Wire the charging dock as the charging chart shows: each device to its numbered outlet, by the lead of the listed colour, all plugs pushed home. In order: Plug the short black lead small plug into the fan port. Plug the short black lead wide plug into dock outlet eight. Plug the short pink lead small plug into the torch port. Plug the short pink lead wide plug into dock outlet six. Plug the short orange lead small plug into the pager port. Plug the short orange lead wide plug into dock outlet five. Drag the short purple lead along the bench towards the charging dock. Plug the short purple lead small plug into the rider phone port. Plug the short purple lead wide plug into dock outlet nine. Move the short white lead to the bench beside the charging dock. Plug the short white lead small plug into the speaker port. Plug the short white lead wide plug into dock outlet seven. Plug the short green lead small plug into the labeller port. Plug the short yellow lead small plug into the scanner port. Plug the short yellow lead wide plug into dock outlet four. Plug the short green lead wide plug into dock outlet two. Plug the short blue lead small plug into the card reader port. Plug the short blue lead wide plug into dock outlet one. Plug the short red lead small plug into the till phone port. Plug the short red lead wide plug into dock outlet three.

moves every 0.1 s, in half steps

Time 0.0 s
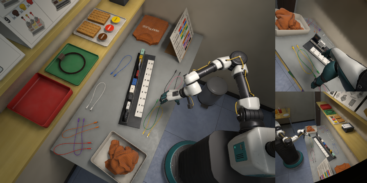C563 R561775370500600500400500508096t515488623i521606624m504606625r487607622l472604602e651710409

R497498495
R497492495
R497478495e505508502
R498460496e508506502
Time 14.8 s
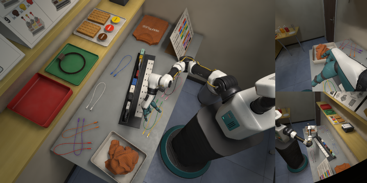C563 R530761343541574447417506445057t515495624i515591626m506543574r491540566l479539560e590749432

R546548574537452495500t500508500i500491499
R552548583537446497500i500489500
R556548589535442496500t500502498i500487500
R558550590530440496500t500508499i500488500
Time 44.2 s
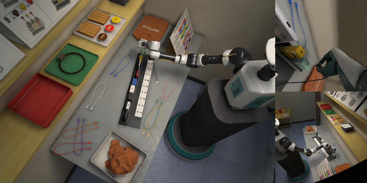C563 R517797513511578561402497520000t517538625i517556625m507544566r490542559l479541553e611767452

hold
R505512495501498498500t501506498i501493497l500500501
R504526493t501509497i501490496m500500499r499500499l500500499
R506532492501498498500t501510497m500500498r499500498
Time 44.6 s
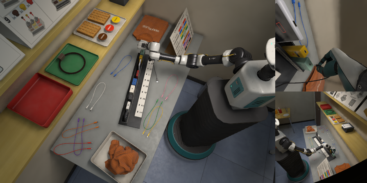C563 R518801512511578562402498520000t517538624i516555625m507545566r490542558l479541553e611767451

R505524495502498499500m500500497r500501498l500501498
R503512495r500501498
hold
hold
hold
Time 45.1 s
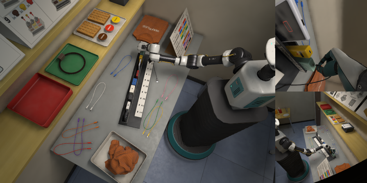C563 R518804511511577562402499519000t517538624i516555625m507545563r490543556l478542551e611768451

hold
R503500497
R505502497
R505504497
R504500499
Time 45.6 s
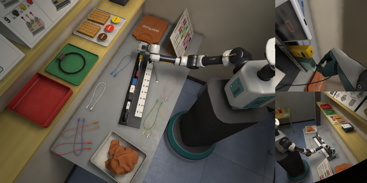C563 R518805511511577562402499519000t517538624i516555625m507545563r490543556l478542551e612768450

R502500501504500499500
R502500501508500498500
R501500498517498495500
R500502494527498491500
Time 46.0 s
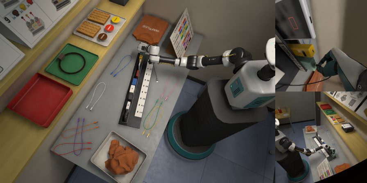C563 R518805512512572568402500518000t517538624i516555625m507545563r490543556l478542551e611769449

R501506489532498487500
R501508487530498488500t501511496i502490496
R501508489519498493500t501514495i502488495
R503504495508500498500t501516494i502485494
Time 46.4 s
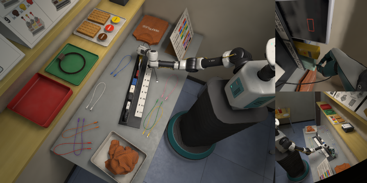C563 R518806510516559579402503517000t516538624i516555625m507545563r490543556l478542551e609770444

Rt502517493i503483493
Rt502519492i503481492
Rt502521491i504479490
Rt502520492i502478490m500501499
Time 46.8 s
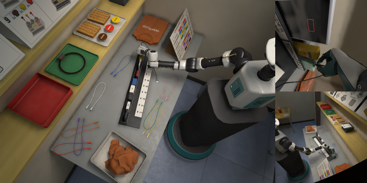C563 R517806510515559580402503517000t515541623i522556625m507545563r490543556l478542551e609769444

Ri497477488
Rt506519493i501478490
hold
hold
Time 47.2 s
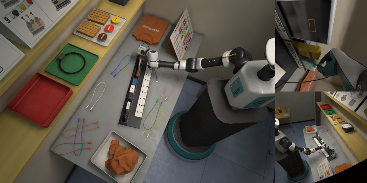C563 R518807510516559579402503517000t515539624i516555625m507545562r490543556l478542551e609770444

Rt507521491
hold
Rt506520492i504480491
R501498502498508501500t506518493i503482492
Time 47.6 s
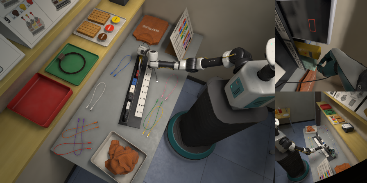C563 R518807510516559579402503518000t515539624i516555625m507545562r490543556l478542551e609770444

R499498504495518503500t506516494i503483493
R499500502494518508500t506515494i503484494
R502506501499512511500i503485494
R504510499501506510500t506515495i502486495
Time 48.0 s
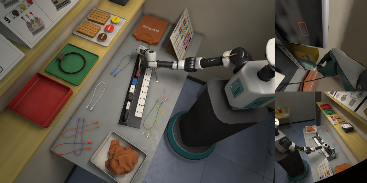C563 R517807511521561576404498527000t515539624i517555625m507545562r490543556l478542551e605767443

R506514498503506510500
R508514498501504510500t507514495
R508516500500504508500i502487495
Rt505513495
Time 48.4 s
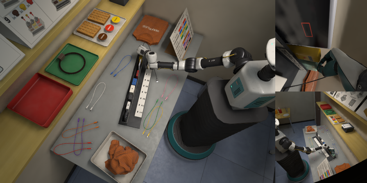C563 R518808511519562576405492530000t516539624i516556625m507545562r490543556l478542551e606768443

R503508497
R503508497500500500500
hold
hold
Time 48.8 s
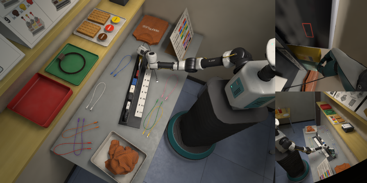C563 R518809511519561577405491530000t516539624i516555625m507545562r490543556l478542551e606768443

R503496497
R503488497
R503478497
R503472497t503511496i502489495
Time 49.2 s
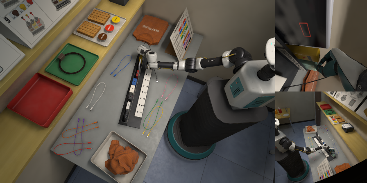C563 R518807511519562576405492530000t519538624i516555625m507545562r490543556l478542551e607769443

R501474498t501509497i501490496
R503484495t500511497i502489496
Rt498506498i501493498
Rt497505498i501494498m500499501
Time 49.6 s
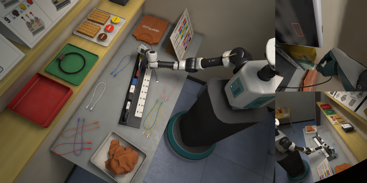C563 R518805511519562576405492530000t519538624i516556625m507545562r490543556l478542551e608769443

Rm500499502r500500501
Rl500499501
Rr500499501
hold
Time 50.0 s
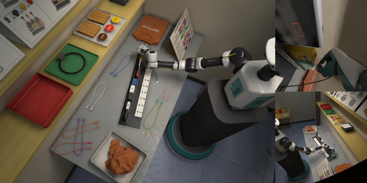C563 R518805511519562576405492530000t518538624i516556625m507544564r490542557l478541552e608769443

hold
R502496499502492493500
R500496500505486486500
R501496502505484482500
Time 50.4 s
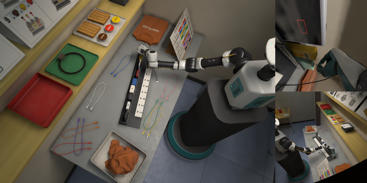C563 R518805511518559578403497525000t518538624i516556625m507544564r490542558l478541552e608769444

R502494499504486484500
R502494499504490491500
hold
hold
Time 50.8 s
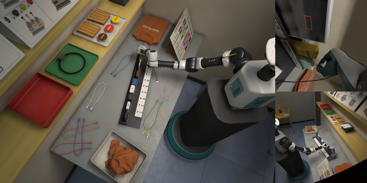C563 R518805511517557581402503519000t518538624i516556625m507544564r490542558l478541552e608769444

hold
Rt498505499m500500501
hold
hold
hold
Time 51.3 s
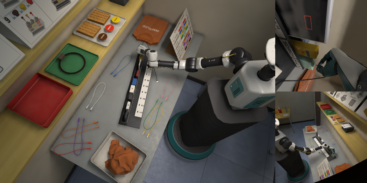C563 R518805511517557581402503519000t517537625i516555625m507544565r490542558l478541552e608769444

hold
hold
R503500497489500505500
R505504497482500509500
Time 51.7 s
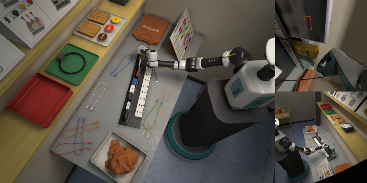C563 R518805511517559579402502519000t517537625i516555625m507544565r490542558l478541552e608769444

R505506497484500509500
R503504497
R502502499502500501500
R502500501510502497500
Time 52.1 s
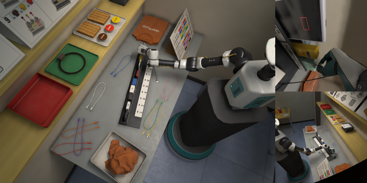C563 R518807511514564575402500519000t517537625i516555625m507544565r490542558l478541552e610769446

R504502499519502495500
R503504495529500494500
R504508491533500493500t499507498i501493498
R503510489533500493500t500508497i502491497m499500499
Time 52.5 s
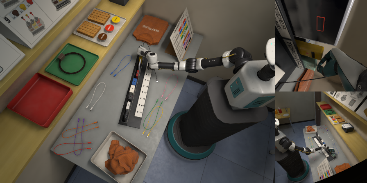C563 R518808511517550585402500520000t516538624i516556625m507544565r490542558l478541552e608769443

R502506491522498496500t501509497i502490496r500501499l501501499
R503504495510498497500t501510496i502488495m500500498
R504500501t502511496i502487495l500501499
Rt502513496i502486495r500500499
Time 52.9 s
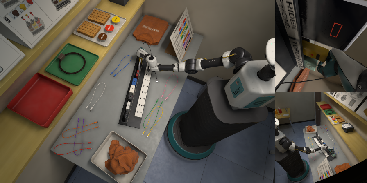C563 R518808510518541590402500519000t515538624i516555625m507545564r490543557l478542551e607769441

hold
Rm500501499
hold
R504500501501504502500t503519493i504480491
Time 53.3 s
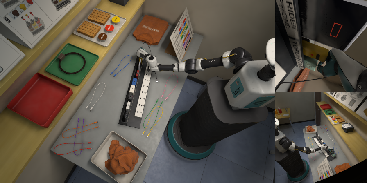C563 R518808510517541590402500519000t515539624i516555625m507545563r490543556l478542551e607769441

R504500499503508503500t503521492i504479490
R504502499503508505500t504521491i505478489
R504506499502506508500t504521491
R506508498501504512500i504478490
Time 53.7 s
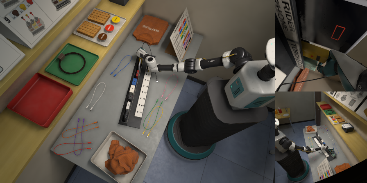C563 R518809510520540590403496523000t515539624i516555625m507546562r490543556l478542551e605767441

R508510498501504512500
R508512500501504510500
R506514500500504508500
R506512500502502506500
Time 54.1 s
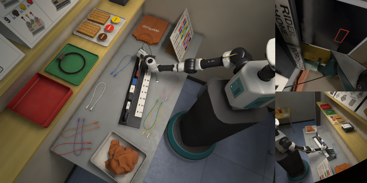C563 R518810510519540590404489526000t514540624i517556625m507546562r490543556l478542551e604767440

hold
Rt507520492
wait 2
R506504500
R506498500
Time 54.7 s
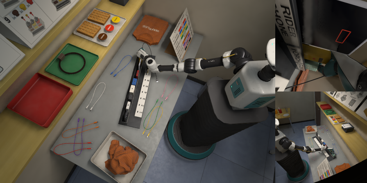C563 R518810510518539590404487525000t514540624i517556625m507546562r490543556l478542551e604767441

R506496500
R506494500
R506494498
hold
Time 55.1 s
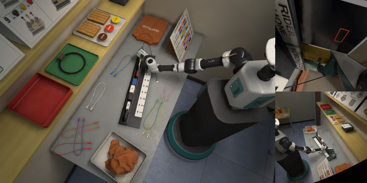C563 R518809510519540590404487526000t516540624i517556625m507546562r490543556l478542551e606768441

hold
hold
hold
Rt503510497i501488496
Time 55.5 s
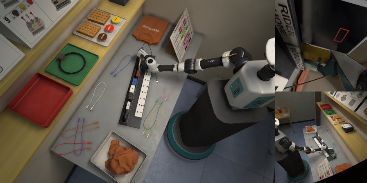C563 R518809510519540590404487526000t516540624i517556626m507546562r490543556l478542551e606768441

Rt500499500i500499500
Rt500498500i500502500
Rt500496500i500504500
Rt500489500i499510499m500500502r500499502l500499501
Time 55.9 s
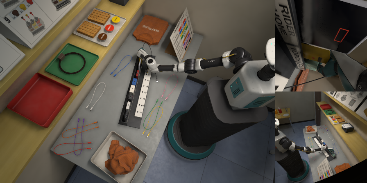C563 R518809510519540590404488526000t515538624i517559626m507546562r490543556l478542551e606768441

Rt500487500i498511499m500497504r500499504l501498505
Rt500487500i498507499m500498508l500499503
Ri499502500m500498508r500499507l501499506
R501492498t500499500m499500506r500499505l501499504
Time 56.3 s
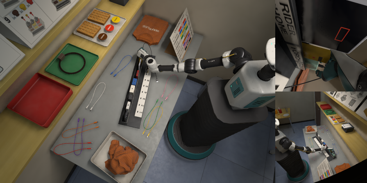C563 R518809510519540590404488526017t515524624i515568625m507543570r490541561l478540555e606768441

R501490498t500502500m499501504r500499505
R503490497i500499500m500500502
R504492499m500501502l500500501
Rl500500501
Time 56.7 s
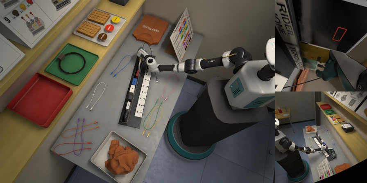C563 R518809510519540590404488526015t515526624i515568625m506543573r490540566l479539559e606769441

hold
hold
R496470478502502501500
R493444460504504501500
